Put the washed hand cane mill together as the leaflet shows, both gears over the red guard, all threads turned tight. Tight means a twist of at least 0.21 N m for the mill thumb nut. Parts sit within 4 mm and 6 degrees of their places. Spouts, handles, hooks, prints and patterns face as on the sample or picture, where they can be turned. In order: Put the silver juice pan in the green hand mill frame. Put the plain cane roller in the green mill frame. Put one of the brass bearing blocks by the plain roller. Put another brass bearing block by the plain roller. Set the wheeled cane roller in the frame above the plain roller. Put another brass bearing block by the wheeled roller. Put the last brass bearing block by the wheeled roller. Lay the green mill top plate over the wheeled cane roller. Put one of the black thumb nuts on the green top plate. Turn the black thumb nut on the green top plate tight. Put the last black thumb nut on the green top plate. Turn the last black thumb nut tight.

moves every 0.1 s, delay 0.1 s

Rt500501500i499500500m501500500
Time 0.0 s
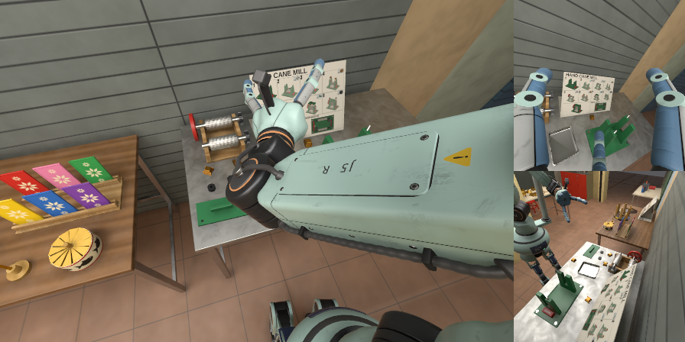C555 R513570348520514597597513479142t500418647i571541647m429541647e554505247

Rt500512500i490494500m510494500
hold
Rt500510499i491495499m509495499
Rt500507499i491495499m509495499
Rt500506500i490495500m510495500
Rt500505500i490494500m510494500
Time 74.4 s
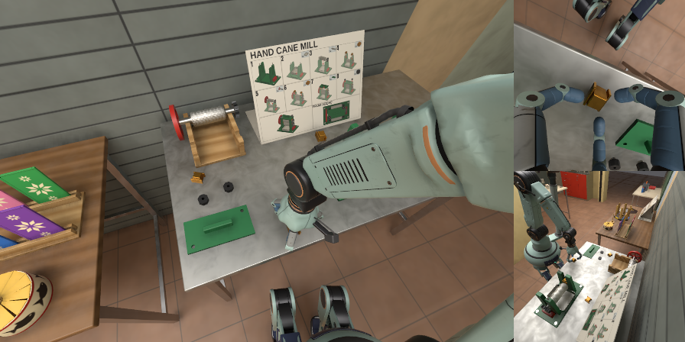C555 R522643305500600500403500476048t500468632i528516633m472516632e546509260

R500502500
hold
Rt500505500i495498500m505498500
hold
Ri495498500m504498500
Rt500506500i496497500m504497500
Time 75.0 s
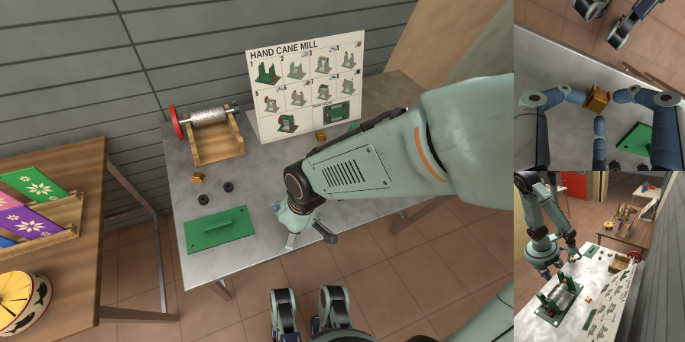C555 R522643305500600500403500476040t500472632i524514633m476514632e546509261

Ri496497500m504497500
Rt500501500i501500500m504497500
Rt500502498i495497497m505497497
hold
Rt500503498i494497497
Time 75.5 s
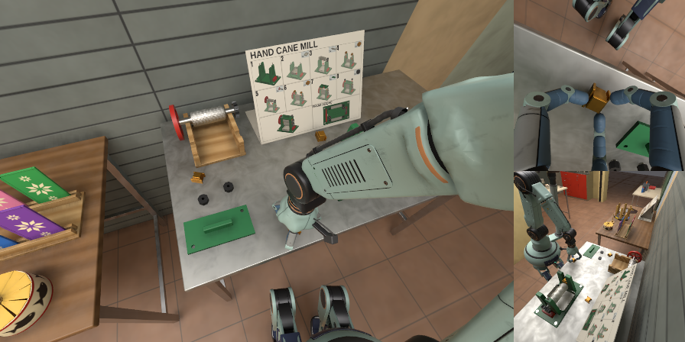C555 R522643305500600500403500476034t500475632i522513632m479512632e546509261

Rt500504499
Rt500505498i493496497m505497497
Rm506497497
Rt500506498i492495497m507496497
Rt500506497i491494496m507496496
Rt500507497i491494495m508495496
R500494500i490493495m509495495
R500483500
R507471502t500508495i488493493m510494494
R519465506
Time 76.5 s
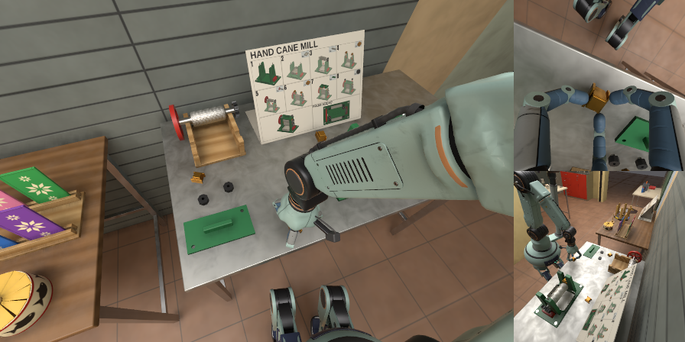C555 R523636305500600500403500476034t500475633i522512633m479512632e549507255

R529462509t500510495i487493492m512493493
R535465511500499500500
R540467513500498500500t500511494i486492491m513492492
R540470514
R541471517500499499500
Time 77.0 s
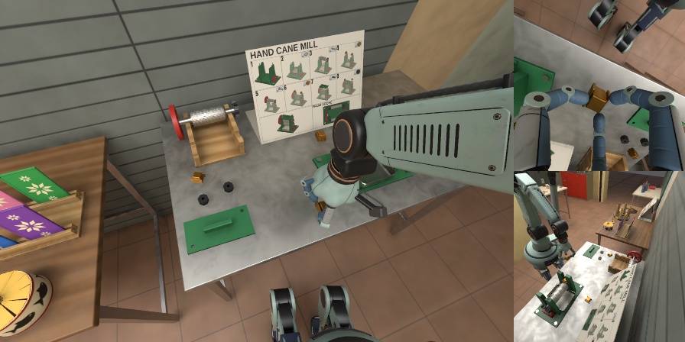C555 R542618312499600500403499475034t500475633i522512633m478512633e551505241

R540472519500498499500
R540473522500498499500
R539474525500498499500
R537475527
R536475530500499499500
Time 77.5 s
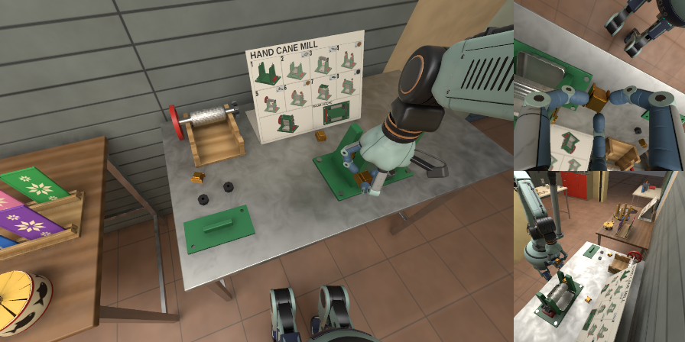C555 R563603324499600500404499471034t500475633i522512633m478512633e549505245

R535476532500498499500
R535477533
R534478534501499499500
R533479535501498499500
R532480536
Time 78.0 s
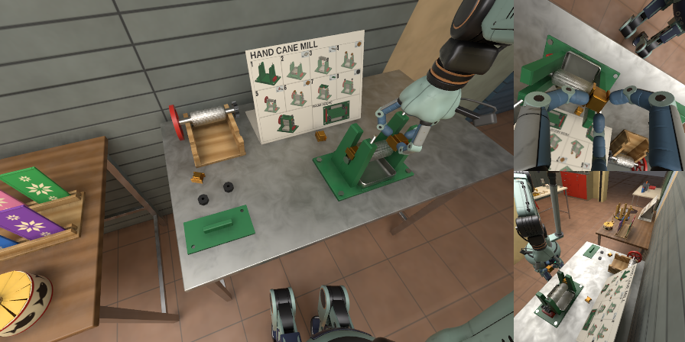C555 R582590343499600500405500468034t500475633i522512633m478512633e554509262

R532482538500499499500
R533486538500499500500
R533493538501498500500
R529505532
R519518522m514494492
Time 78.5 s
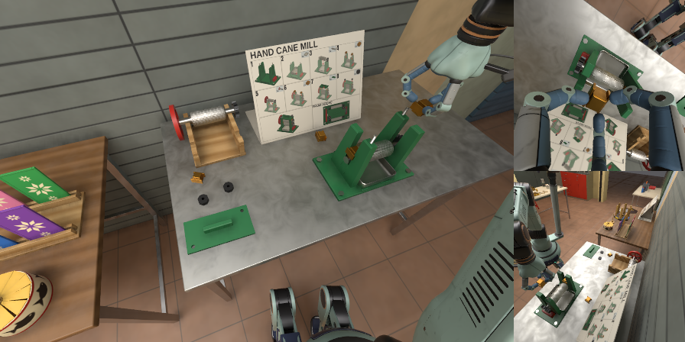C555 R599586362499600500406499466034t500475633i522512633m478512633e565521282

R509523511
R503520504
R500513501
R499506500
hold
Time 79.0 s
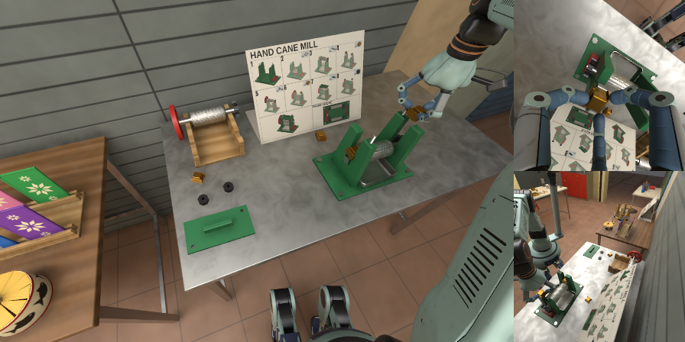C555 R601595365500600500406500466034t500475633i522512633m478512633e567523285

R500500500
hold
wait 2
R500503500499500499500
R501506500
R501509501499500499500
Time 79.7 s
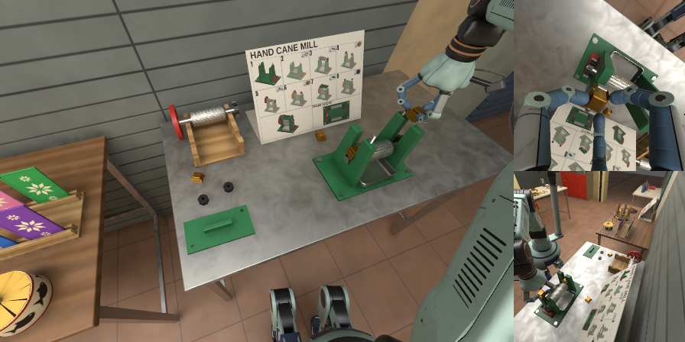C555 R601596366501600500406500466034t500475633i522512633m478512633e567524286

R501510500
R500512500
R500513500
R500519500
R500524500
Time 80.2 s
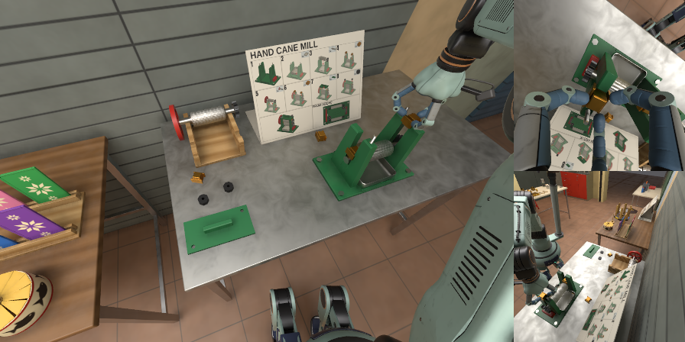C555 R602603366501600499406501466034t500475633i522512633m478512633e567525287

R500528500
R500528500
R500523500
R500516500
R500511501
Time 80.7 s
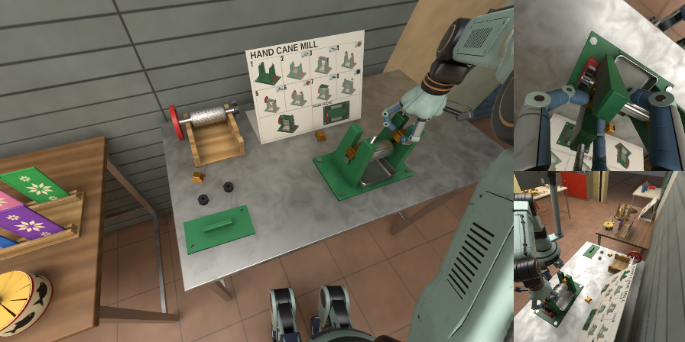C555 R601617365501600499406501466034t500475633i522512633m478512633e568527290

R500508500
R500504500
hold
hold
R501500500t500505497i492496496m508497496
Rt500501500i499500500m501500500
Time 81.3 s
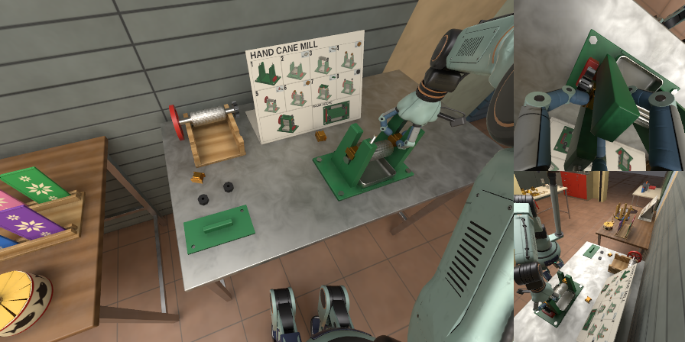C555 R601620366501600499406501466034t500475633i522512633m478512633e568528291

Rt500498500i502501500m498501500
Rt500495500i504502500m496502500
Rt500493500i506503500m494503500
Ri505502499
Rt500498500i502501499m498501500
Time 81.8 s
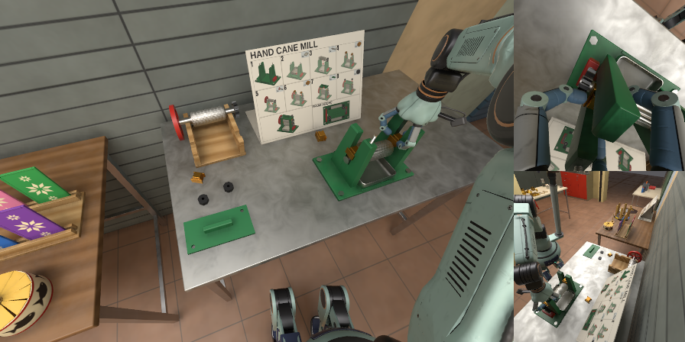C555 R602620366501600499406501466044t500470633i526515634m474515633e568528291

hold
hold
hold
R500489500
R499478500
R499470500
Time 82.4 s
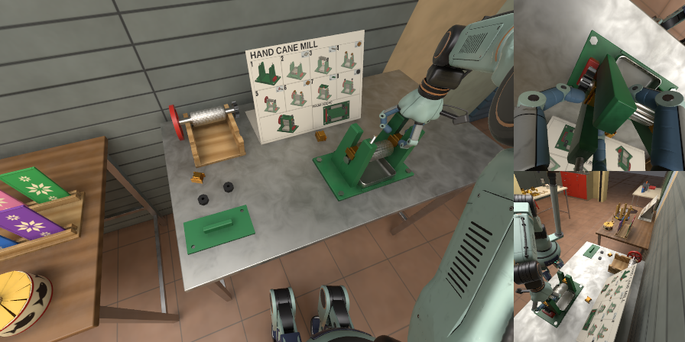C555 R601615366501600499406501466046t500469633i527515633m473516633e568527289

R500467500
R500471499
R500477500
R500488500
hold
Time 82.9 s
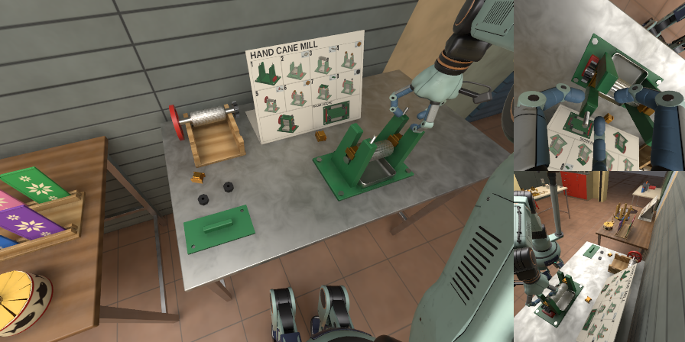C555 R601602366501600499406501466046t500469633i527515633m473516633e567524287

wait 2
Rt500498502i502501502m499501502
Rt500488509i511507509m489506509
Rt500469515i527516515m473515515
Rt500458511i535520511m465520511
Rt500468504i530518504m470518504
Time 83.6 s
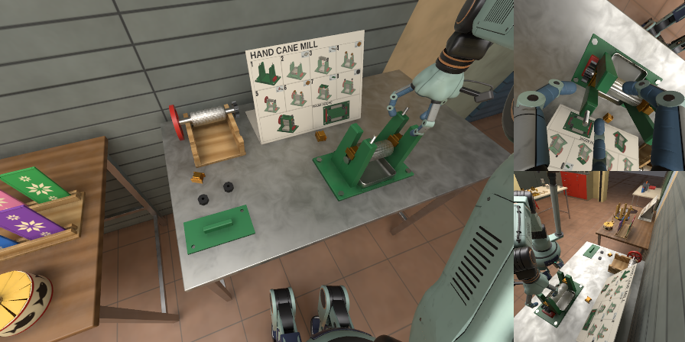C555 R601602366501600499406501466106t500438648i553530648m447530648e567524287

Rt500480498i518511499m482511498
Rm492505498
hold
Ri501500500
Rt500499500
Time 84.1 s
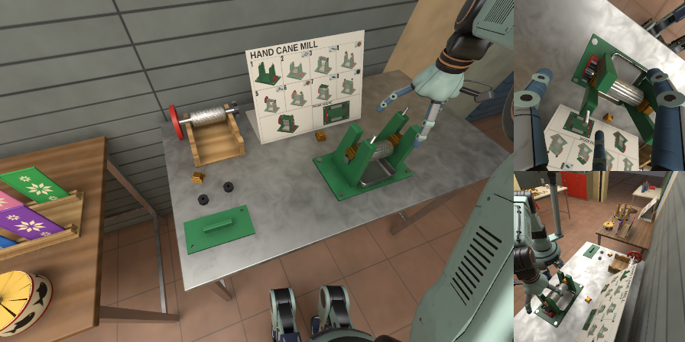C555 R601602366501600499406501466142t500418646i571541647m429541646e567524287

R499493500t500513501i490494500m511494500
R498482500
R489472500t500511500i491495500m509494500
R477468500t500506499i491495499m509494499
R464472500t500505500i491494500m510494500
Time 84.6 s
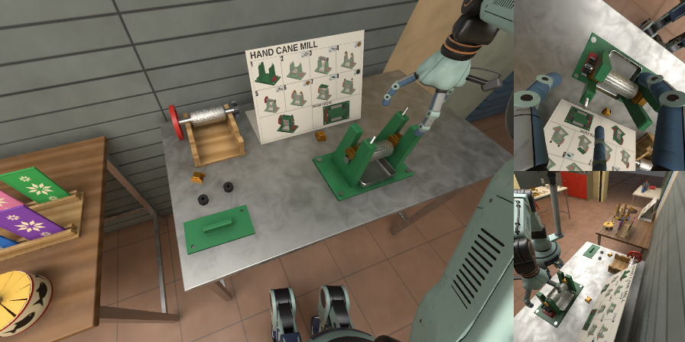C555 R596591366501600499406501466118t500433647i558534647m443533647e564522285

R455483500t500505500i490494500m510494500
R449494501t500506500i490494500m511494500
R448503501t500507500i490494500m509495500
R448508501500502501500t500508500i496498500m504498500
R449510501500504502500t500508500i496498500m503498500
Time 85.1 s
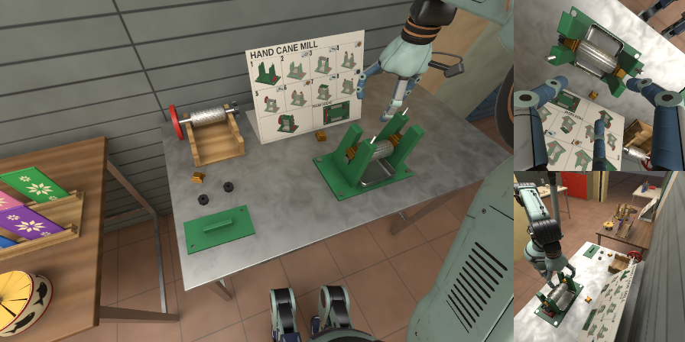C555 R570589366502600499406501467089t500443647i544525647m457525647e555518280

R450510502501507503500t500509500
R453510503503512505500t500500499i494496500m506496500
R455510504504516506500t500511498i481489496m519489496
R458509505503517506500t500506499i494497499m506497499
R459508507502517507500t500501501i506503501m494504501
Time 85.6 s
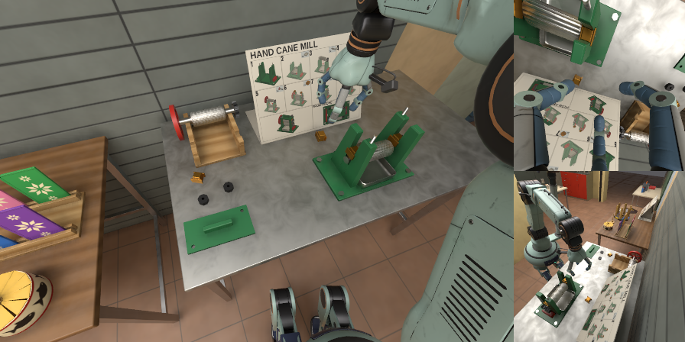C555 R544594368495600504401495490061t500456646i531518645m470517645e550517279

R459508508502517507500
R460508509503517507500i507504501
R460508510502517507500
R461508511501518508500
R462508512501517508500
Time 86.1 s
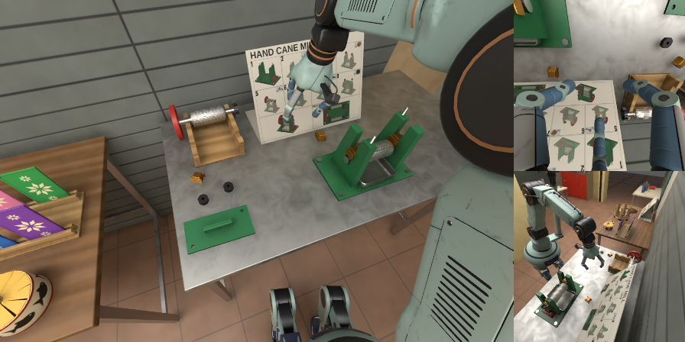C555 R521598373485598511404483522080t500452647i542524647m459524647e545519281

R461507513501517508500
R462508513501516508500
R462508515501517508500
R462507516500517508500
R462507516500516509500
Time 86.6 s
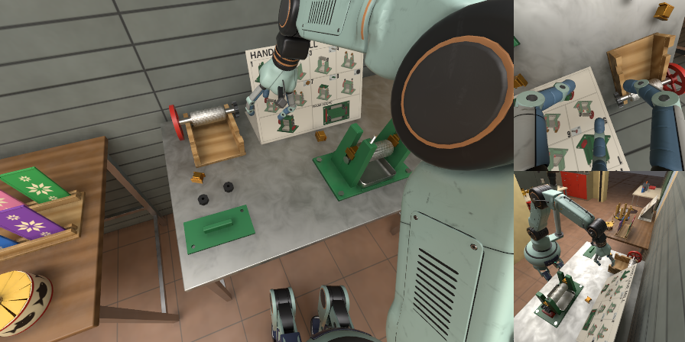C555 R500602381476595518419470551080t500452647i542524647m459524647e539524288

R463508516500516509500
R463508517499516509500
R463507518499516509500
R463508518499516510500
R464508517499515510500
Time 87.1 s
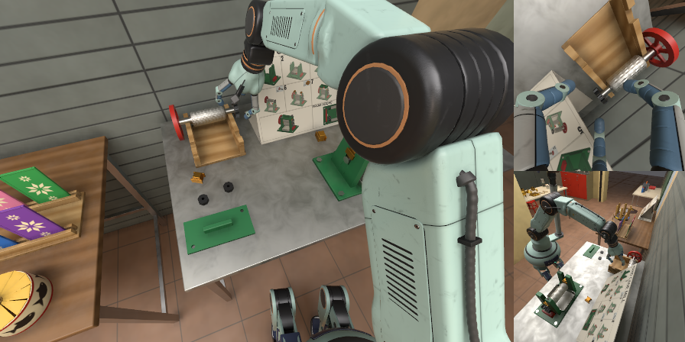C555 R479607390467591525444460573080t500452647i542524647m459524647e532532295

R462510518498515510500
R460512519498514510500
R462514518499511508500
R468517515499507505500
R477518510
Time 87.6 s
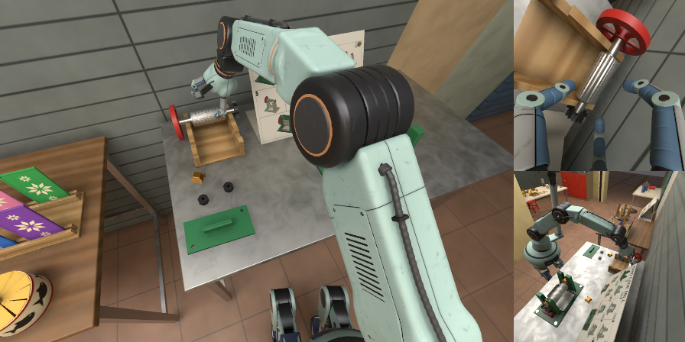C555 R459614399460587529468457585080t500452647i542524647m459524647e522546303

R489516505501501501500
R496512502
R500505501
R500503500
hold
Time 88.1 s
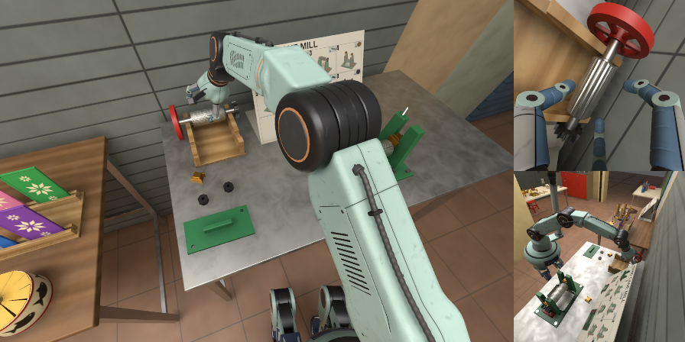C555 R456619401460586530469456584080t500452647i542524647m459524647e520550305

hold
hold
R496509502
R492518504
R489523506
R490521507
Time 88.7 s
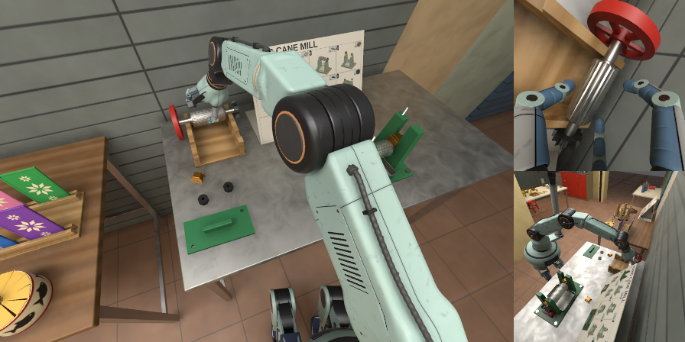C555 R453624402460586530469456584080t500452647i542524647m459524647e518555307

R492518507
R494514505
R496508503
R499502501
hold
